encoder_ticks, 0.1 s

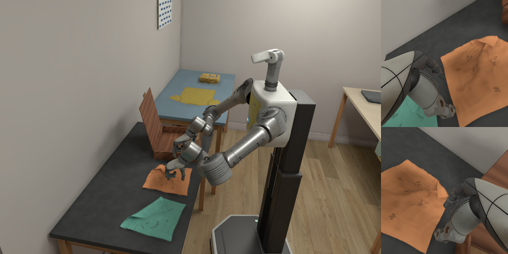R joints 31 37 -62 129 14 -95 89, 500 -94 101, -9 13 -99, 98 -14 -11, 34, tips 13 16 134, 16 85 135, 7 47 80, -11 43 71. L joints 62 56 -96 126 24 -61 100, 532 120 102, -13 -10 -99, -98 14 11, 42, tips 12 -10 134, 16 -90 136, 6 -47 80, -11 -44 71. Torso joints 785. Base. Camera 537 1458 1118, -5 -88 -46, -100 3 4
2404,2470,1339,3511,2211,963,3056,34,13,16,134,16,85,135,7,47,80,-11,43,71,2755,2683,957,3483,2325,1352,3183,42,12,-10,134,16,-90,136,6,-47,80,-11,-44,71,785,0,0,2048

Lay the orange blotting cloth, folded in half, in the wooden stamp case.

2360,2465,1286,3497,2101,1000,3075,34,12,16,134,17,85,135,7,47,81,-11,43,72,2689,2677,936,3476,2186,1348,3227,41,12,-10,134,16,-89,135,6,-47,80,-11,-44,71,785,0,0,2048
